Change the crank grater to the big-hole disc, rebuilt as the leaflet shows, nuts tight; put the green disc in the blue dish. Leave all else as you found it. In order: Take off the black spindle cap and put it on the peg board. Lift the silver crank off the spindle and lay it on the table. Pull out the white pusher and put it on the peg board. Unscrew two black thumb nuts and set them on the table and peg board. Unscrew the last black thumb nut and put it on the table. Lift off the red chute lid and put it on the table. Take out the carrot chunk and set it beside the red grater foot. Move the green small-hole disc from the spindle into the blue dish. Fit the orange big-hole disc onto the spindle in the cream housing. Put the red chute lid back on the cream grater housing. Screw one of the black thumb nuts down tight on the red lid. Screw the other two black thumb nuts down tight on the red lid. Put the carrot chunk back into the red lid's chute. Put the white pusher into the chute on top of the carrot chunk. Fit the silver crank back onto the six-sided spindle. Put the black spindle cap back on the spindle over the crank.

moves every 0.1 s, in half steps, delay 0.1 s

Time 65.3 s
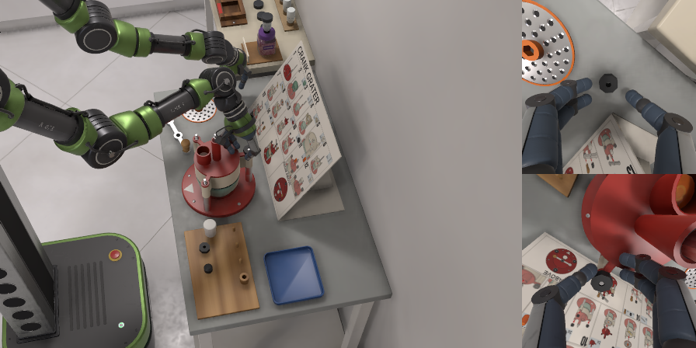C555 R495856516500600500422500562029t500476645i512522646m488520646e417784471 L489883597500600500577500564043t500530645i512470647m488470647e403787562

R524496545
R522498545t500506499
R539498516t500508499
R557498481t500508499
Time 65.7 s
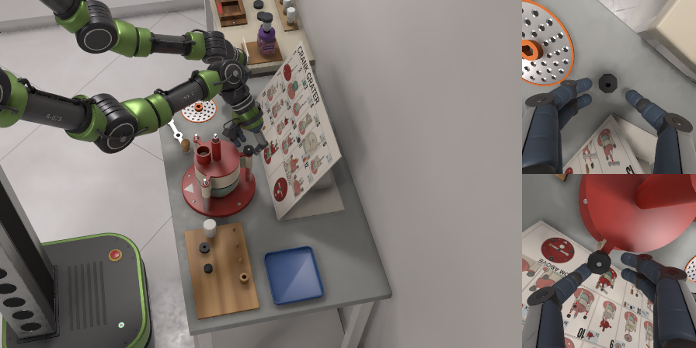C555 R499856523500600500422500562036t500470646i512524647m488523647e423778478 L489884597500600500577500564043t500530645i512470647m488470647e403787562

R542496456t500503500
R507496452t500499500
R477498453m500501500
R463500448
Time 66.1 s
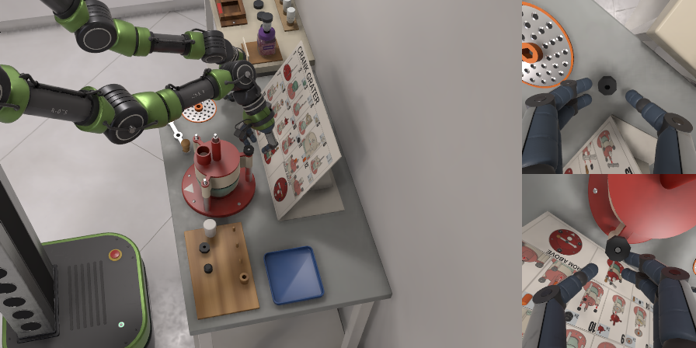C555 R506856520500600501422499562033t500477645i512530648m488523647e428775478 L489884598500600500577500564043t500530645i512470647m488470647e402787562

R465500444i500489498
R465500450i500487497
R451502481i500490497m500492498
R441502521i500498500m500488498
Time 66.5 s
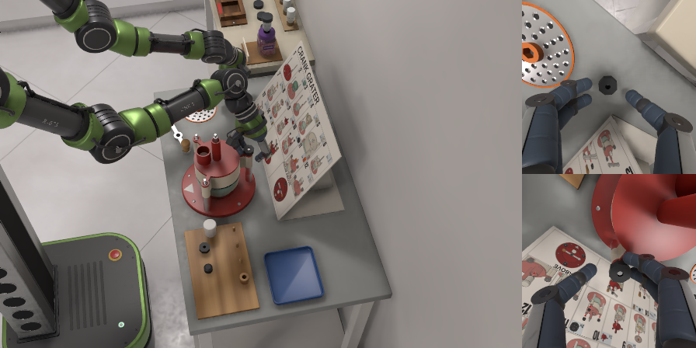C555 R501855513500600501422499562037t500475645i512524646m488534648e420783471 L488884598500600500577500564043t500530645i512470647m488470647e402787562

R462500544i500502501m500489498
R496498544m500497500
R522498535m500501500
R530496536i500502500
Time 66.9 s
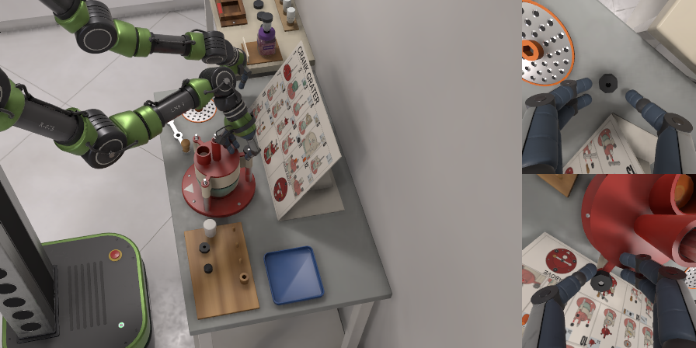C555 R495856517500600500422500562030t500475645i512522646m488522646e417784471 L489883597500600500577500564043t500530645i512470647m488470647e403787562

R524496543i500501500
R522498545t500506499
R539498516t500508499
R557496481t500508499
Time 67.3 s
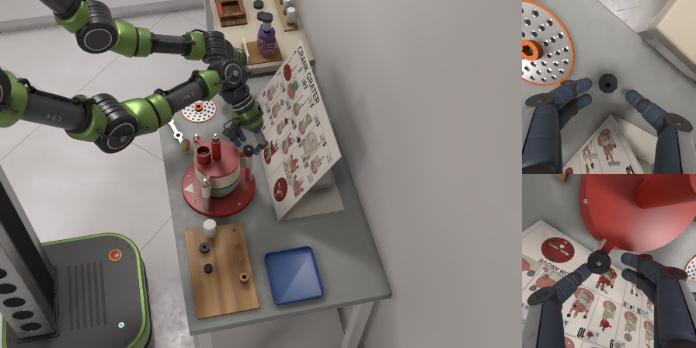C555 R500856523500600500422500562036t500470646i512524646m488524646e423778478 L489884597500600500577500564043t500530645i512470647m488470647e403787562

R542496456t500503499
R507498450t500499500
R477498453
R463500448i500494499
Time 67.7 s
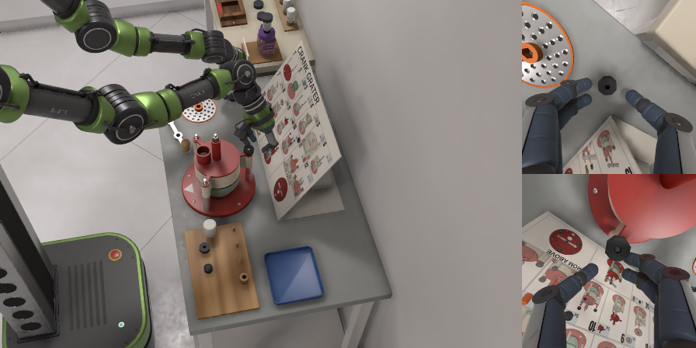C555 R506855520500600501422499562034t500477645i512532648m488524646e426777476 L489884598500600500577500564043t500530645i512470647m488470647e402787562

R465500444i500489498
R465500450i500487498m500499500
R451502481i500490498
R441502521i500497500m500488499
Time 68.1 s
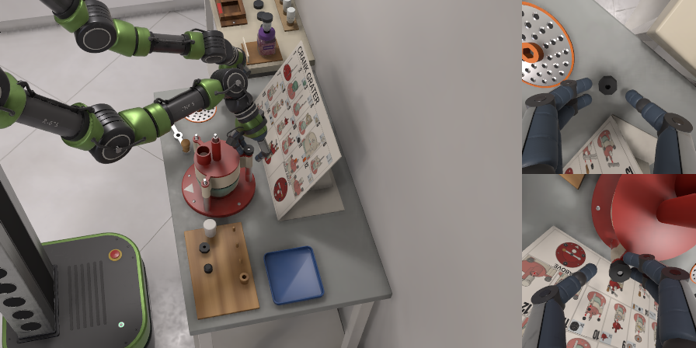C555 R500855512500600501422499562035t500476645i512523646m488533647e418784469 L488884598500600500577500564043t500530645i512470647m488470647e402787562

R462500542i500502500m500489498
R496498542i500503501m500497500
R522498535
R530498536m500502500
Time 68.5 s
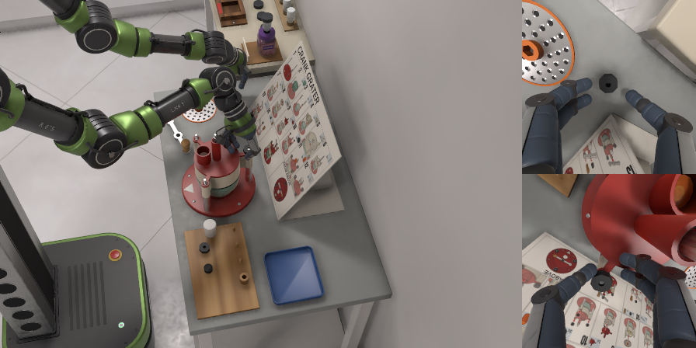C555 R495856517500600500422500562032t500474646i512523646m488522646e418783473 L489883597500600500577500564043t500530645i512470647m488470647e403787562

R524498545i500501500m500502500
R522498545
R537498516t500507499
R557496481t500507499
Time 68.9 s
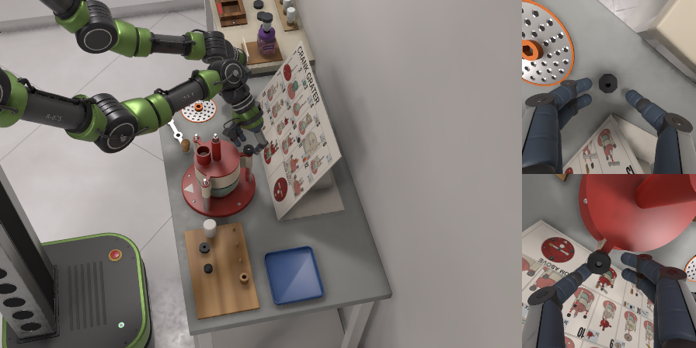C555 R500856523500600500422500562036t500471646i512524647m488524646e423778478 L489884597500600500577500564043t500530645i512470647m488470647e403787562

R540496456t500503499
R509496450t500499500
R477498453
R463500448i500494499
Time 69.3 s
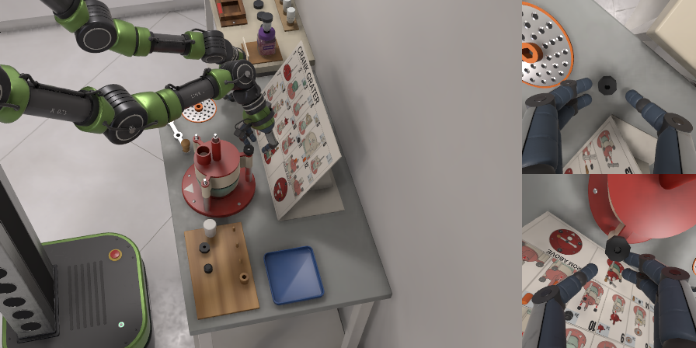C555 R506855520500600501422499562033t500476645i512529647m488524646e427775478 L489884598500600500577500564043t500530645i512470647m488470647e402787562

R463500446i500489498
R465500450i500487498m500499500
R453502483i500490498m500493499
R443502521i500498500m500488499
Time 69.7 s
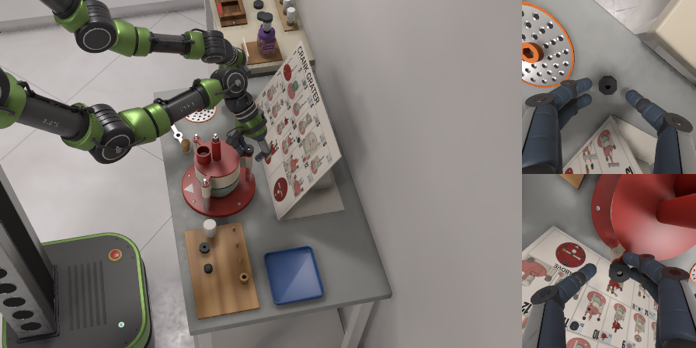C555 R501855513500600501422499562037t500475645i512524646m488533648e420783471 L488884598500600500577500564043t500530645i512470647m488470647e402787562

R462500542i500502500m500489498
R496498540i500503501m500497500
R527496520m500501500
R540494506
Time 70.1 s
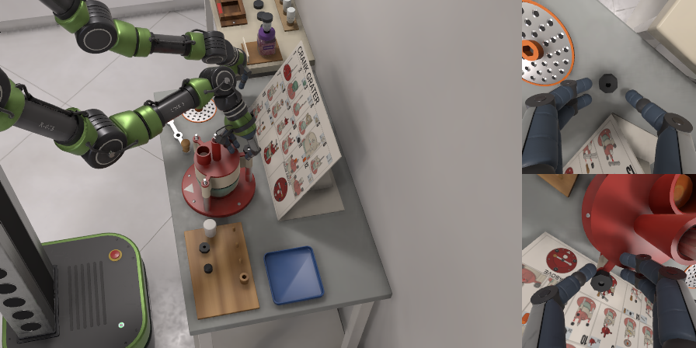C555 R495855516500600500422500562031t500474645i512523646m488522646e417784471 L489883597500600500577500564043t500530645i512470647m488470647e403787562

R532496500i500501500
Rt500503500
R504498496t500501500
hold
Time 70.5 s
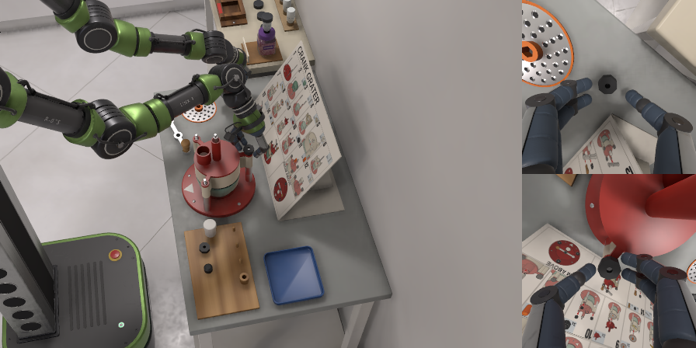C555 R500855518499600500422500562032t500475646i512524647m488524647e422781474 L489884598500600500577500564043t500530645i512470647m488470647e402787562

hold
hold
R493500512
R488500527
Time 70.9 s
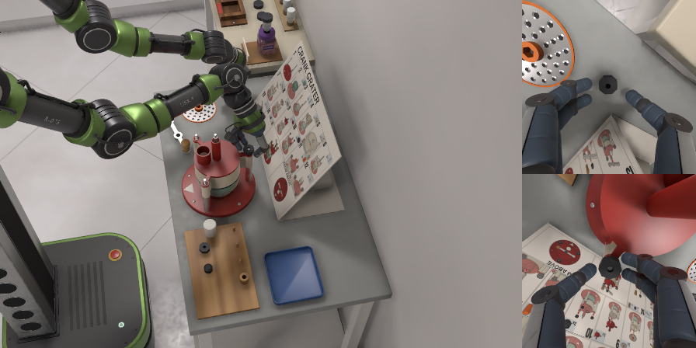C555 R500855518500600500422500562032t500475646i512524647m488524647e421781474 L489883597500600500577500564043t500530645i512470647m488470647e402787562

R490500541
R502498540
R531498514
R555498479t500504499
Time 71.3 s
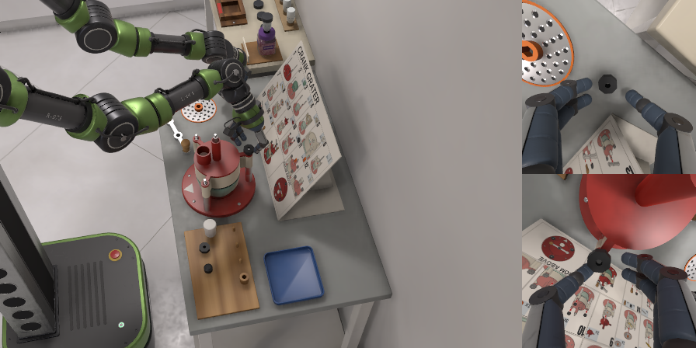C555 R500855523500600500422500562035t500472646i512524647m488524647e423778478 L489883597500600500577500564043t500530645i512470647m488470647e402787562

R542498456
R509498452
R477498453
R463500448i500493499
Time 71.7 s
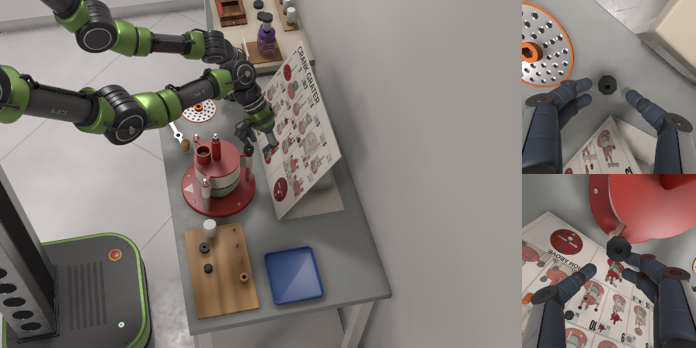C555 R506855520500600501422499562035t500475645i512530648m488524647e427775478 L489884598500600500577500564043t500530645i512470647m488470647e402787562

R463500444i500488498
R465500450i500486498
R451502481i500489498m500493499
R441502521i500497499m500488498
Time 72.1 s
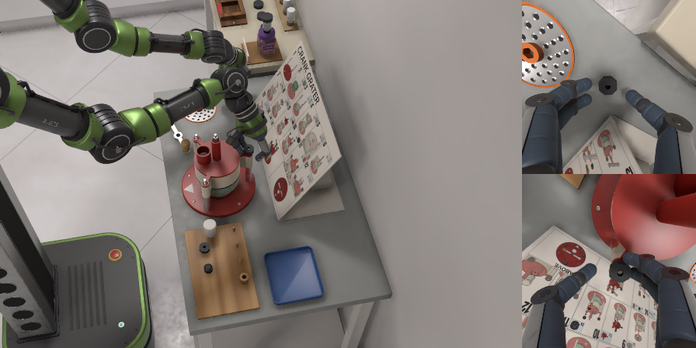C555 R501855513500600501422499562037t500475645i512524647m488534648e420783471 L488884598500600500577500564043t500530645i512470647m488470647e402787562

R462500544i500502500m500489498
R494498544m500497499
R520498535i500503501
R530498536m500502501
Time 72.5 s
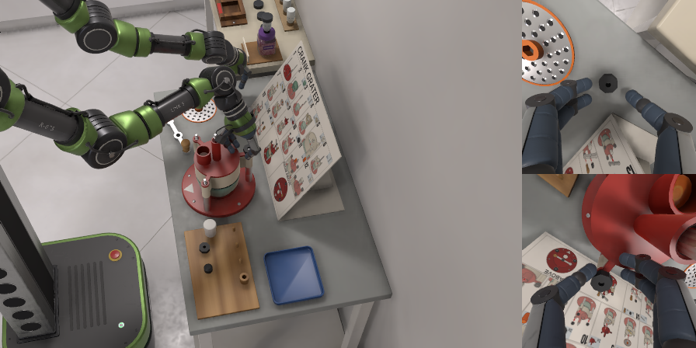C555 R495855516500600500422500562030t500475645i512522646m488522646e417784471 L489883597500600500577500564043t500530645i512470647m488470647e403787562

R526498543
R522498545
R539498516t500507499
R557496481t500507499
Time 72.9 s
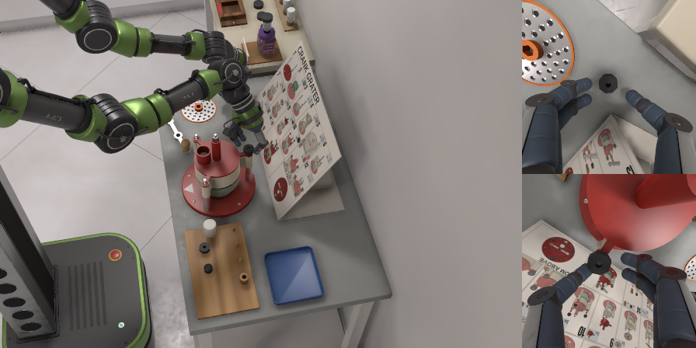C555 R500855523500600500422500562036t500471646i512523647m488524647e423778478 L489884597500600500577500564043t500530645i512470647m488470647e403787562

R542496456t500503500
R507496452t500499500
R477498453
R463500448
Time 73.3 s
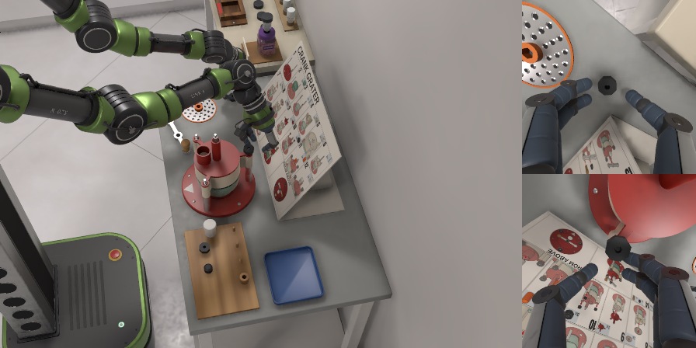C555 R506855520500600501422499562033t500477645i512529648m488524647e427775478 L489884598500600500577500564043t500530645i512470647m488470647e402787562

R465500444i500489498
R467500452i500488497
R453502483i500490497m500492498
R443502523i500498499m500488497
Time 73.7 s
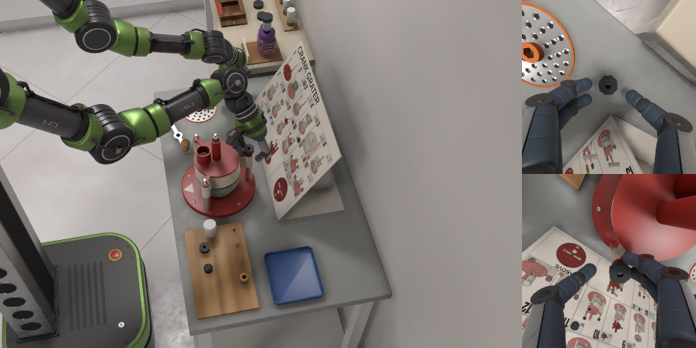C555 R501855513500600501422499562037t500475645i512524646m488534648e420783471 L488883598500600500577500564043t500530645i512470647m488470647e402787562

R462500544i500502501m500489497
R494498542m500497499
R520498535i500503501m500501501
R528496536
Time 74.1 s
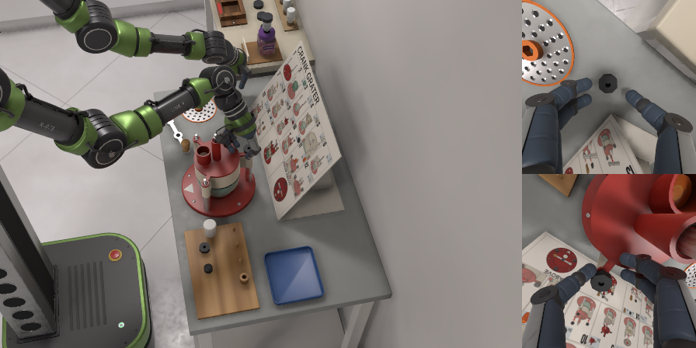C555 R495855517500600500422500562031t500474645i512522646m488522645e417784471 L489883597500600500577500564043t500530645i512470647m488470647e403787562

R524498543t500504500
R520498543t500507499
R537498512t500508499
R557498477t500507499
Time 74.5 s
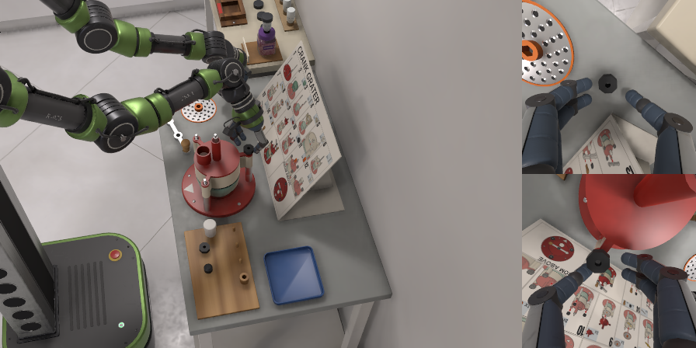C555 R500855524500600500422500562034t500473646i512524646m488524647e424776479 L489884597500600500577500564043t500530645i512470647m488470647e402787562

R543496454t500502500
R509498452t500499500
R477498453t500498500
R465500450t500498500i500493499
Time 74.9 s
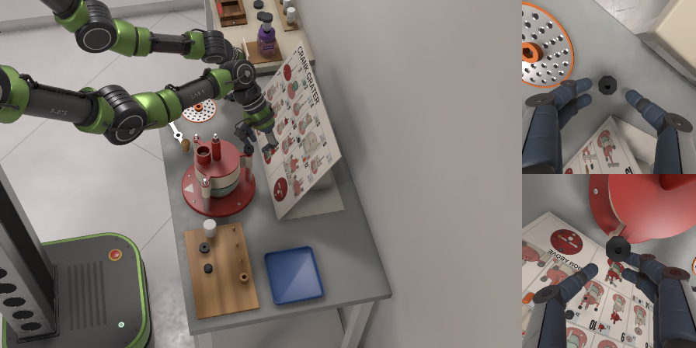C555 R506855520500600501422499562033t500477645i512530647m488524647e427775478 L489884598500600500577500564043t500530645i512470647m488470647e402787562

R465500446i500489498
R467500452i500487498
R453500483i500490498m500492498
R443500523i500498500m500488498
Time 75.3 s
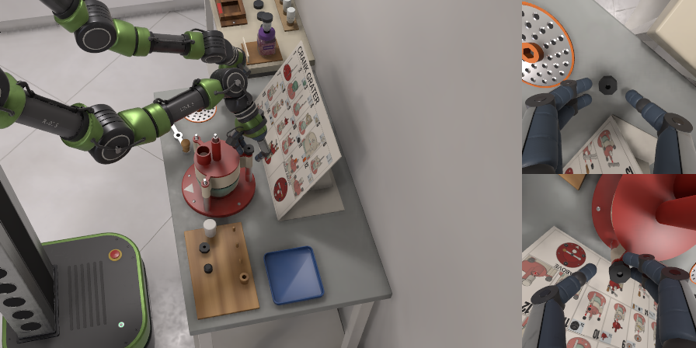C555 R500855512500600501421499562036t500475645i512523646m488533648e418785469 L488883598500600500577500564043t500530645i512470647m488470647e402787562

R464500544i500502501m500489498
R496500540m500497500
R527498522m500501500
R538498506500498500500t500505500i500496500m500497501
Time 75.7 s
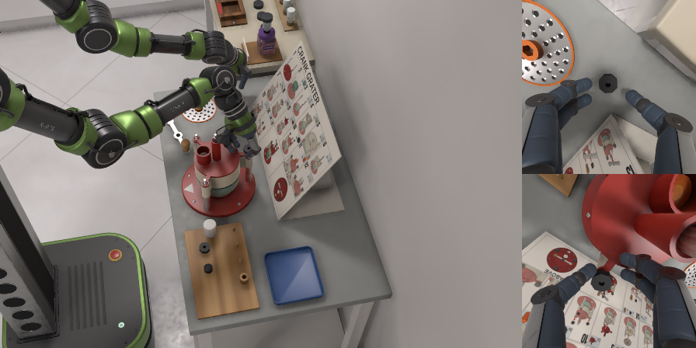C555 R496855517500600500422500562032t500473646i512523647m488522646e418783473 L489883597500600500577500564043t500530645i512470647m488470647e403787562

R530500500500488500500t500501500i500495500m500496501
R516498497500478500500i500495500m500495500
R504496496500468500500t500502500i500499500m500499500
R500494496500464500500t500507499i500497499m500498499
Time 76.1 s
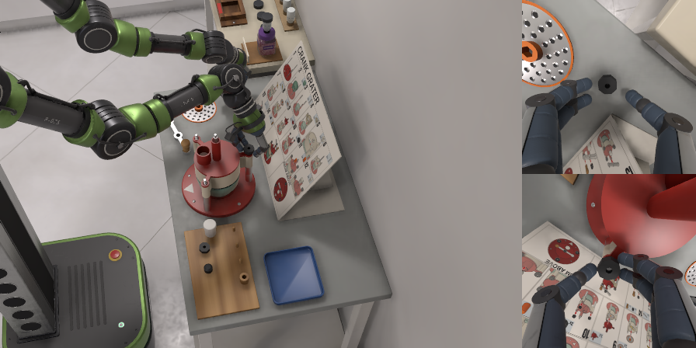C555 R500855518499600500419500558028t500475646i512520647m488519647e421781474 L489884598500600500577500564043t500530645i512470647m488470647e402787562

R498494496502464498500t500511497i500494498m500495498
R500494496502464498500t500511496i500491497m500493497
R500492496502464500500t500505498i500494498m500496498
R498492498500466500500t500505499i500492498m500495499
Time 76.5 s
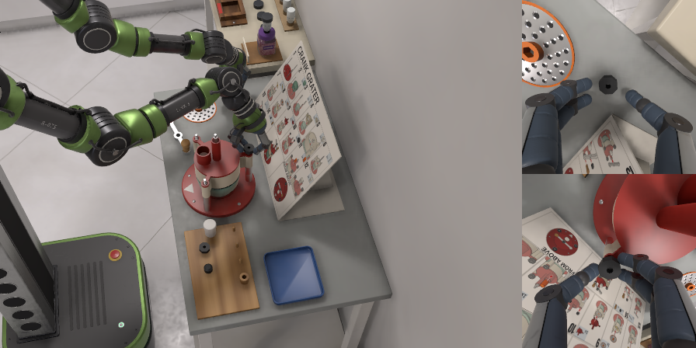C555 R500854518500600500408500540021t500480645i512520647m488517646e418784471 L489883597500600500577500564043t500530645i512470647m488470647e402787562

R498492498500476500500
R498494498500486498500t500506498i500491497m500494498
Rt500507498m500494498
hold
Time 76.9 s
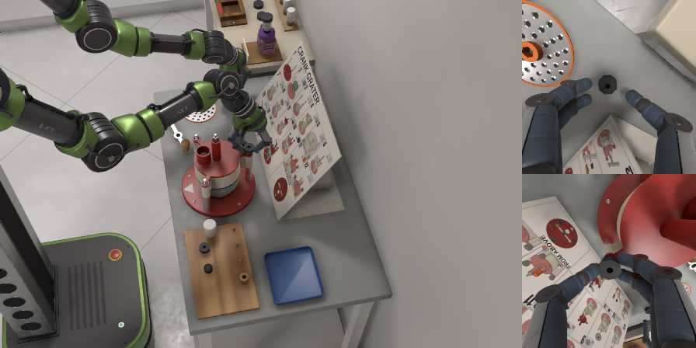C555 R500854518500600500403500525021t500480645i512519647m488517646e416786468 L489883598500600500577500564043t500530645i512470647m488470647e402787562

Rt500508497i500491497m500494498
Rt500509497m500493498
R498490496 L499492490t500498500i500503499m500502500
R498472496i500490497 L495482476500504500500t500495499i500505498m500504499
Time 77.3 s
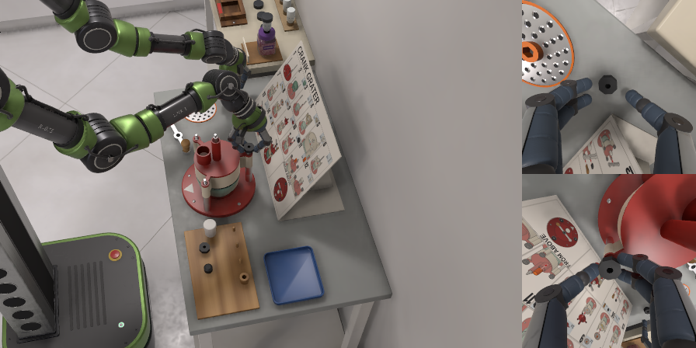C555 R500854518500600500403500525020t500481645i512519647m488517646e416786468 L489884598500600500577500564043t500530645i512470647m488470647e402787562

R501464486 L493464452500506500500t500499500i500502499m500502500
R506468472500502500500 L488446425500510500500i500499500m500499500
R509494448 L485430405500514500500t500502501i500498501m500499500
R516526427500504502500 L484422391500516500500m500499500
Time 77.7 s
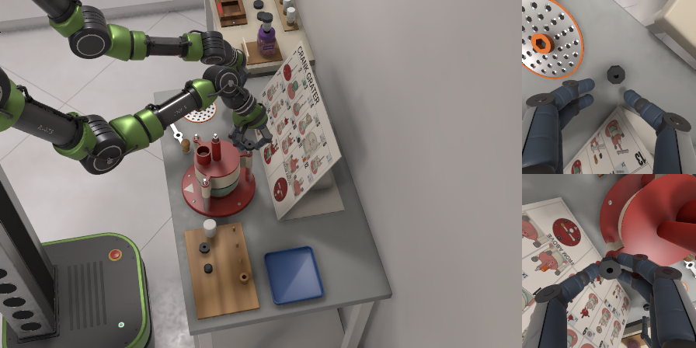C555 R501849516500600500403500525020t500481645i512519647m488517646e416786467 L488879592500600500579500562038t500528645i512473646m488472646e397790558

R521556405500504500500 L484418385500516500500
R526572393500506500500 L486418383500516500500
R528582387500506500500 L486418383498516502500
R528584387500506500500 L486418383498518502500
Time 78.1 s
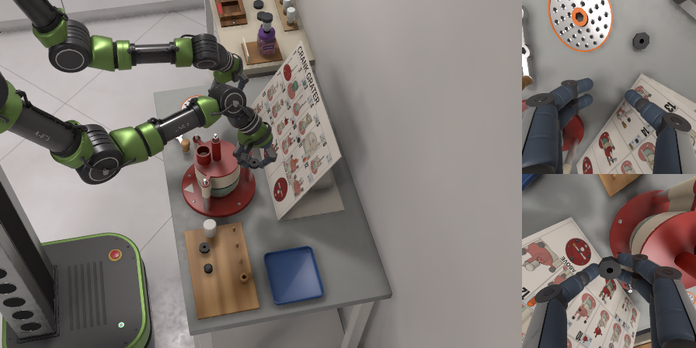C555 R505858501499600500404500528020t500481645i512519647m488517646e415789460 L486865571501600501585499553041t500530646i512472647m488472646e385795550

R526592395500506498500 L484416383498518502500
R521602405500506498500 L484418383500518500500
R516610427 L484416383500516500500
R511610449 L484418385498516500500
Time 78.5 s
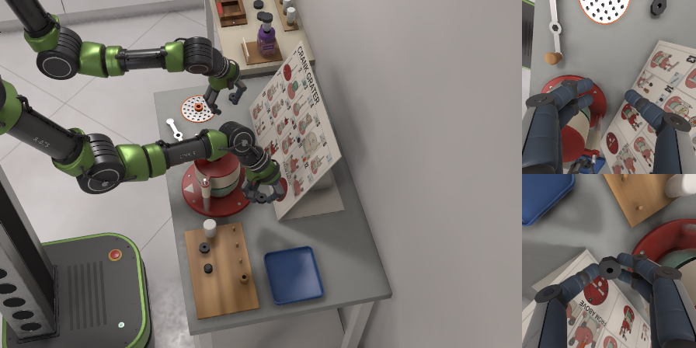C555 R509874484499600500405499531020t500481645i512519647m488517646e420788456 L483851552500600501589499545041t500530646i512472647m488472646e380796546

R506596472 L484418385498516502500
R501572488 L486418385498516502500
R498542496 L486418387500518502500
R496520500 L486422389500518500500
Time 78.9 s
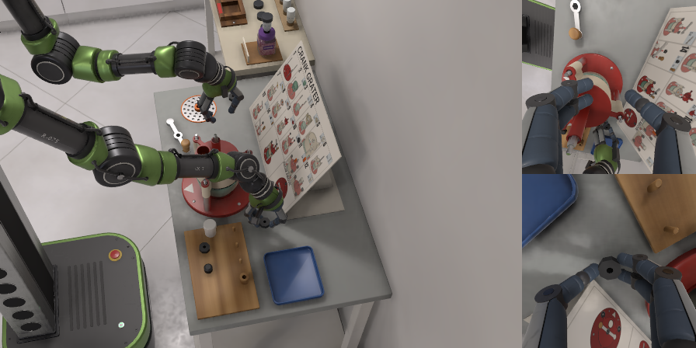C555 R511888479499600500405499532020t500481645i512519647m488517646e428782458 L481839536500600500593500537041t500530646i512472647m488472646e380796544

R496504500t500504499i500495499m500497499 L486440399500516500500
Rt500501500i500499500m500499500 L487470415498512500500
R496486498t500499500i500502500m500502500 L489502439498508502500
R496472498t500498500i500503500m500503500 L494528464
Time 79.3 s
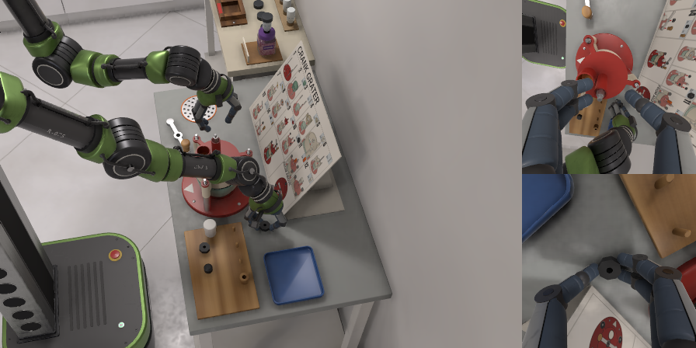C555 R511891479500600500405500532021t500480645i512519647m488517646e432779460 L479829519501600501596499529041t500530646i512472647m488472646e383795539

R498452494t500496500i500504500m500504500 L497532482
R499438484t500491500i500509500m500510500 L498524494
R502438462m500510500
R508452436
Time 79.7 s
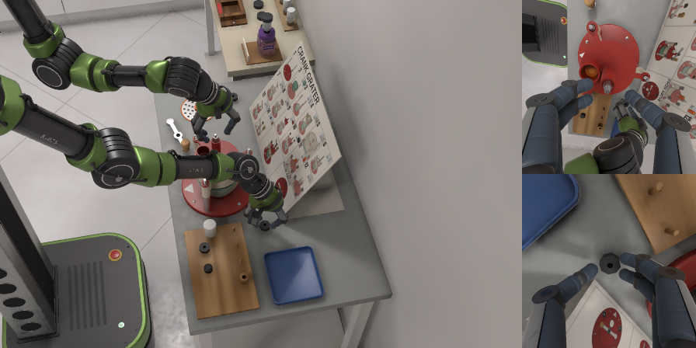C555 R511885478500600500405500532030t500475645i512524647m488522646e425785456 L479833514499600500596500527041t500530646i512472647m488472646e383795538

R512468425
R512482431
R509490450
R503494474
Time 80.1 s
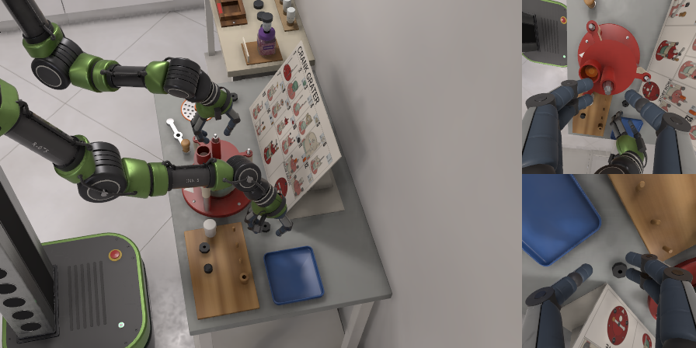C555 R513879467500600500405500532043t500470645i512530647m488529646e420789451 L479834514500600500596500527041t500530646i512472647m488472646e383795539

hold
hold
hold
R498498500
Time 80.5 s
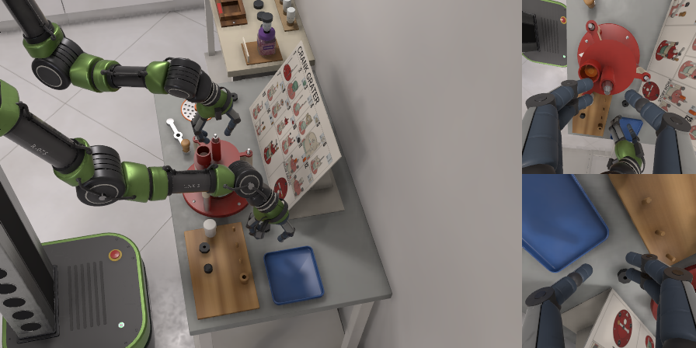C555 R513878464500600500405500532043t500470645i512530647m488529646e419789449 L479834514500600500596500527041t500530646i512472647m488472646e383795539

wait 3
R498498502 L498500502
hold
hold
Rt500497501i500502500m500502501
Rt500487504i500513503m500513504
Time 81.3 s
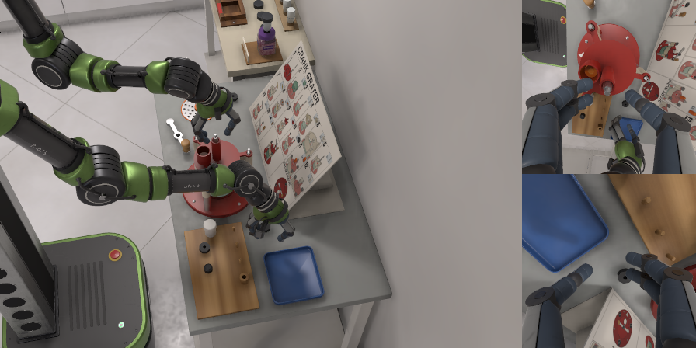C555 R513878464500600500405500532043t500469645i512530647m488530646e419789449 L479834514500600500596500527041t500530646i512472647m488472646e382795539

Rt500473504i500528503m500529504
Rt500465501i500534501m500534501
Rt500468497i500532497m500532497
Rt500479496i500521496m500520496
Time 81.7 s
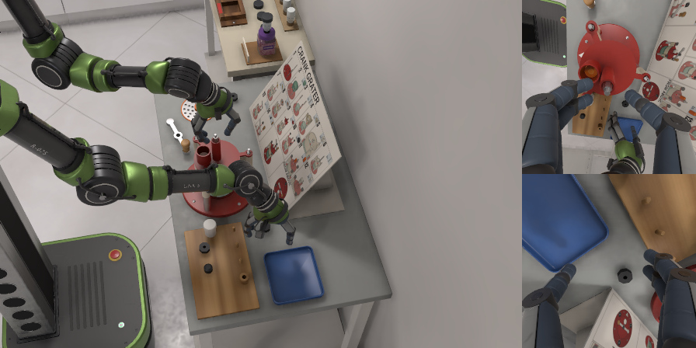C555 R513878464500600500405500532111t500436648i512563650m488563650e419789449 L479834514500600500596500527041t500530646i512472647m488472646e382795539

Rm500511497
hold
hold
Rt500499500 L496508502
L496520502
